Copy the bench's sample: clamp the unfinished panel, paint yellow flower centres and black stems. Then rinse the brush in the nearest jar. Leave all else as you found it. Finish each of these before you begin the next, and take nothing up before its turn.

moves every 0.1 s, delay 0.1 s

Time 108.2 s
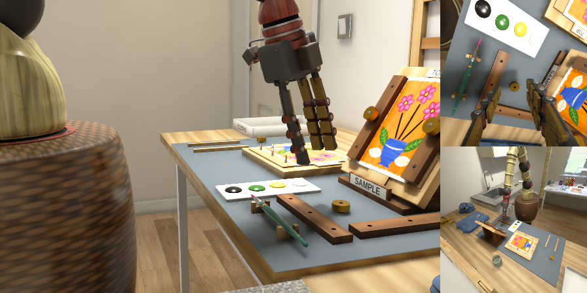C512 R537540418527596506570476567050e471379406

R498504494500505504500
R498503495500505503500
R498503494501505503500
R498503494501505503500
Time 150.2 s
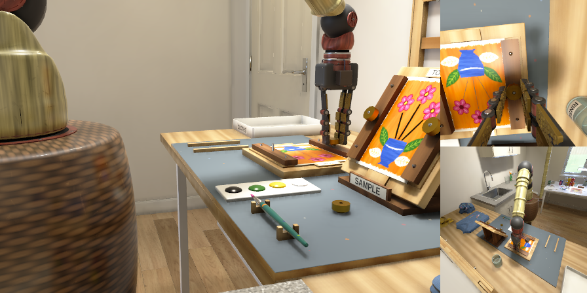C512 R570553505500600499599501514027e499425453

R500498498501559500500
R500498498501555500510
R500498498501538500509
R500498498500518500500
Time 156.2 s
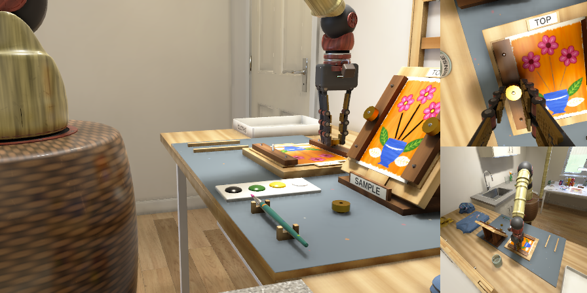C512 R571554505500600499400500501027e499425453

R500496498501564500500
R500496498501564500500
R500496498502563500500
R499497498502563500500
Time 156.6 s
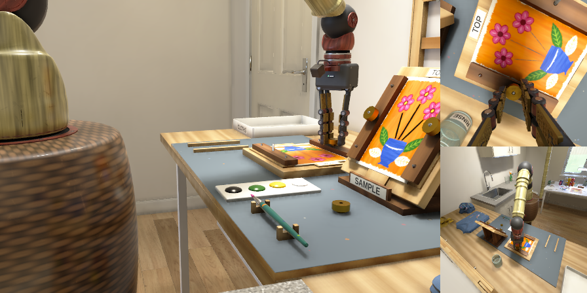C512 R571554505500600499439501579027e499425453

R499497499501563500500
R499497499501563500500
R499497499501564500500
R498496499501564500500
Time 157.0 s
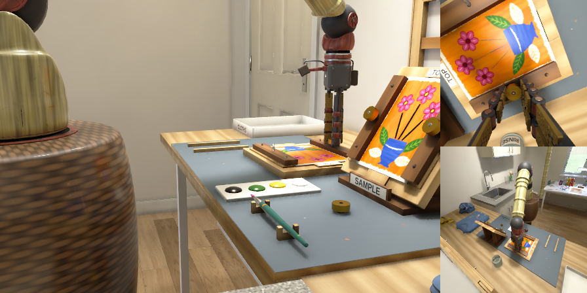C512 R571554504500600499523501597027e499425453

R498496499502563500500
R498497499502563500500
R499497499501563500500
R499497499501563501500
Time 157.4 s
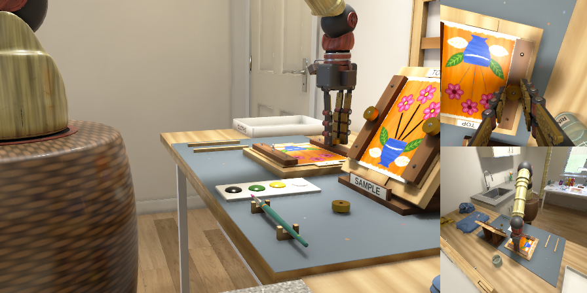C512 R571553504500600500591500542027e498425452

R499497499501563500500
R499497499501564500500
R499497499501560500510
R499497499501540500509
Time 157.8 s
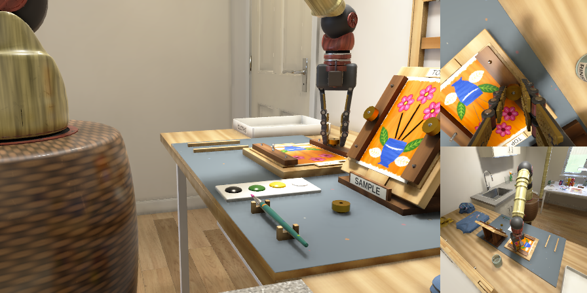C512 R571554505500600500594500466027e499425452

R499497499501519500500
hold
hold
hold
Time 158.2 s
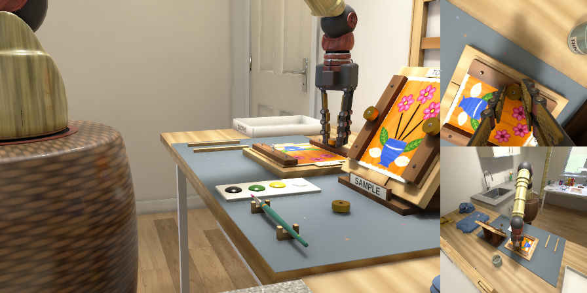C512 R571553505500600500575500434032e498425452

R499499498
hold
hold
hold
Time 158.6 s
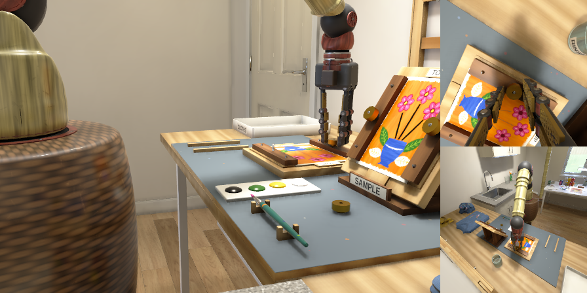C512 R571553505500600500575500434036e498425452

hold
R499499498
hold
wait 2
R499499499500476500500
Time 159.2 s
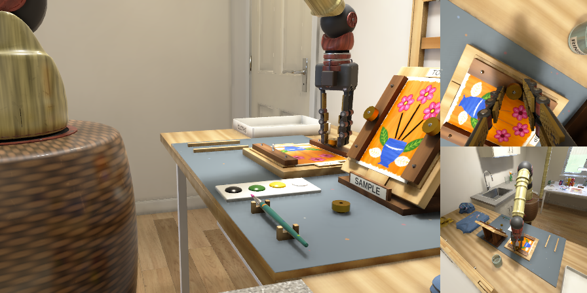C512 R571553505500600500575500434036e498425452

R499499498500451500500
R500498498499438500500
R500498498500437499500
R500498499500436499500
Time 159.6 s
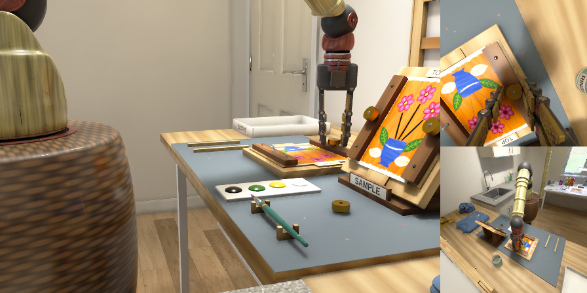C512 R571553504500600500600500494036e499425452

R499498498500437499500
R500498499499437500500
R500498499499437500500
R500498499500437500500
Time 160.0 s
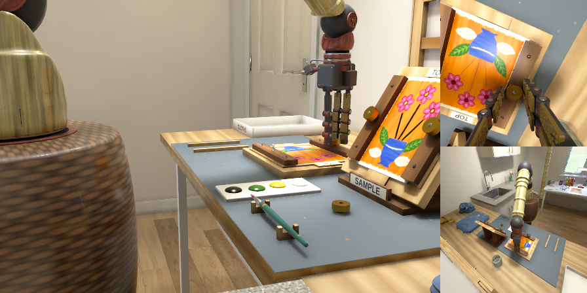C512 R571553504500600500575500566036e499425452

R500498498500437499500
R500498498500437499500
R499498499500437500500
R500498499500437500500
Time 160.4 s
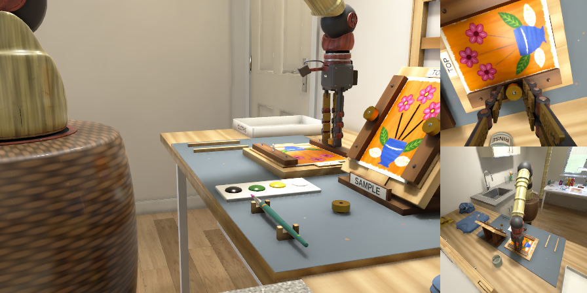C512 R571553504500600500484500599036e498425452

R500499499500436499500
R500498499500436499500
R499498499499437499500
R500498499499437499500
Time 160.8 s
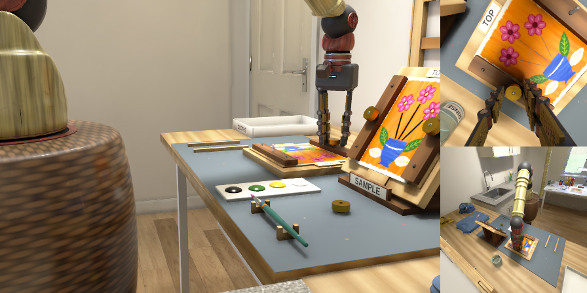C512 R571554505500600500413500549036e499425452

R499499499500437499500
R499498499500437500500
R499498498500437500500
R500498499500437499500
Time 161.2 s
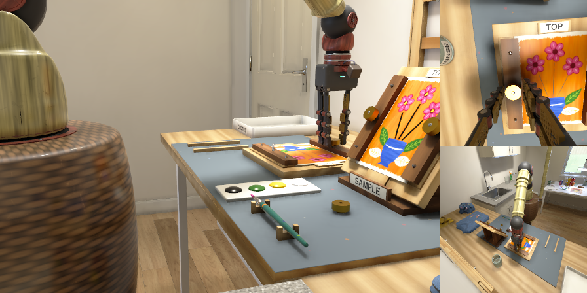C512 R571554505500600500407500463036e499426452

R500498499500437499500
R499498499500437499500
R499498498500437499500
R499498498499437499500
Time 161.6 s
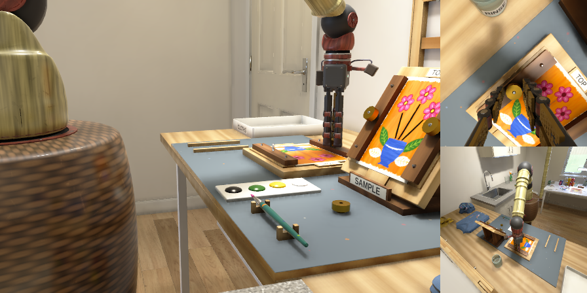C512 R571554505500600500471500404036e499426452

R500497498499440499464
R499498499500459500500
R499498499500481500500
hold
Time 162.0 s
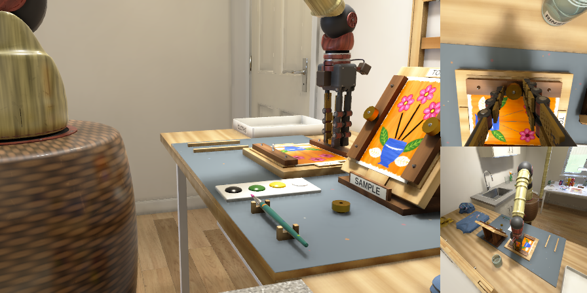C512 R571554505500600500539500408035e498425452

R500498499
hold
hold
hold
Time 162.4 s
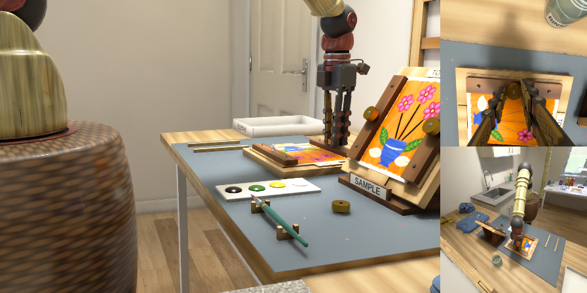C512 R571554505500600500540500409028e498426452

hold
R500498499501525500500
R500498499501549500500
R500498499501562501500
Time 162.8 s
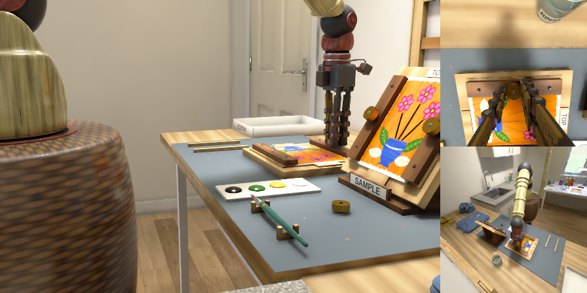C512 R571554505500600500519500402027e498426452

R500498499501563501500
R500498498501563500500
R500498498501563500500
R500498498501563500500
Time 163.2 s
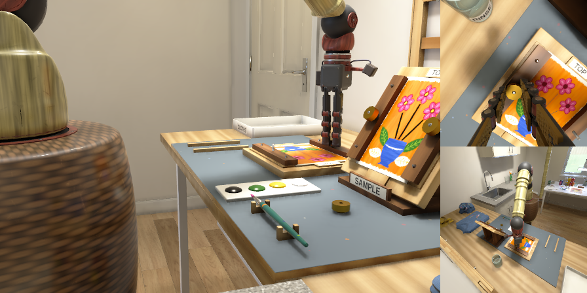C512 R571554505500600500436500423027e499426453

R500498498501564500500
R500498498501564500500
R500498498501563500500
R500498497501563500500
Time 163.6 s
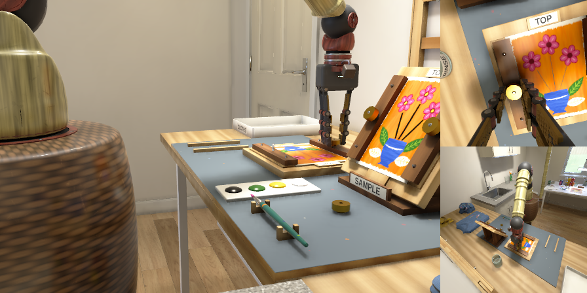C512 R571554505500600500400500502027e499426452

R500498497501563501500
R500498497501563501500
R500498498500563501500
R499498498500564501500
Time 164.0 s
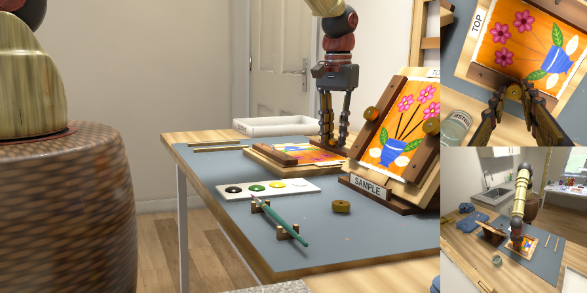C512 R571554504500600500430500572027e499426452

R499498498500564501500
R499498498501563500500
R499498498501563500500
R499498498501563500500
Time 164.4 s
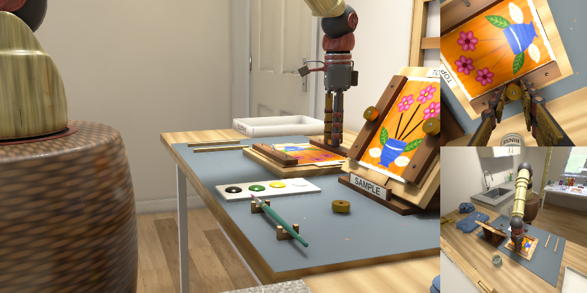C512 R571554504500600500524500597027e499426452

R499498498501563501500
R499498498501563501500
R499498498501564501500
R499498498500564500500
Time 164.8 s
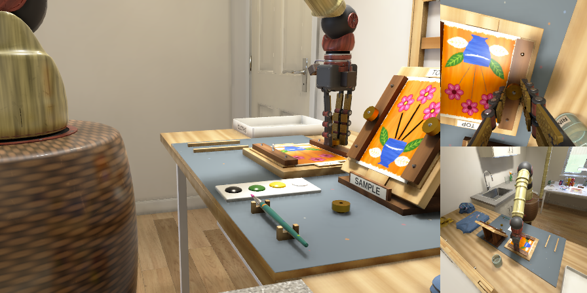C512 R571554504500600500591500542027e499426452

R499498499500563500500
R499498499500563501500
R499498499501559501510
R499498499501540500509
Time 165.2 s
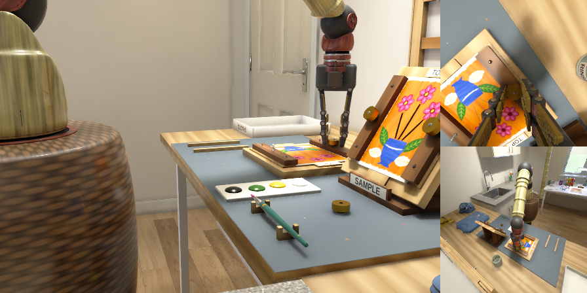C512 R571554505500600500590500456027e498426452

R499498498500519500500
R499497498500506501500
hold
hold
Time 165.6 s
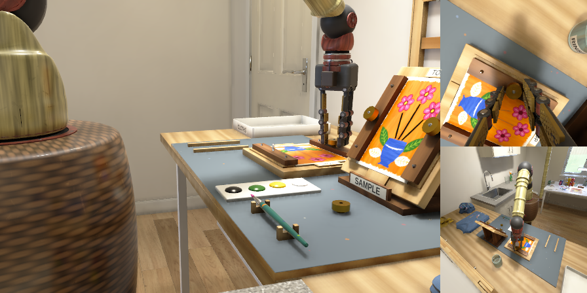C512 R570554504500600500575500433036e498426452

hold
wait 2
R500498499500475499500
R500498498500450499500
R499498498500438499500
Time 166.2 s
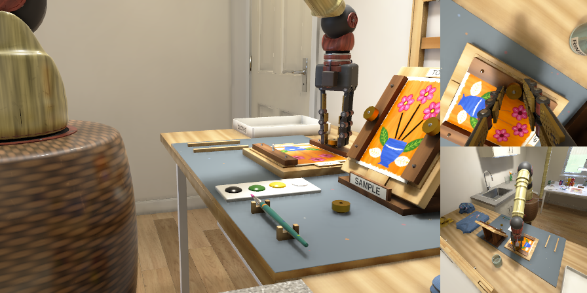C512 R571554504500600500582500442036e498426452

R499499498500438500500
R500499498499438500500
R500499498499437500500
R500498498500437499500
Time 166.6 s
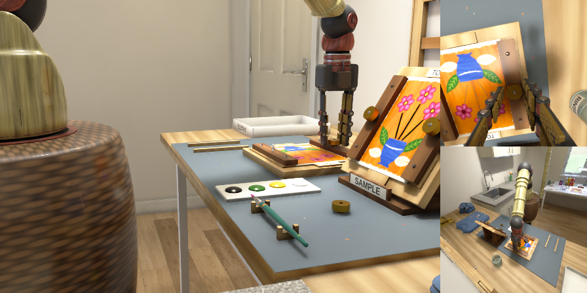C512 R571554504500600500597500526036e499426452

R500498498500437499500
R500497498500437500500
R500498499500437500500
R501499499500438500500
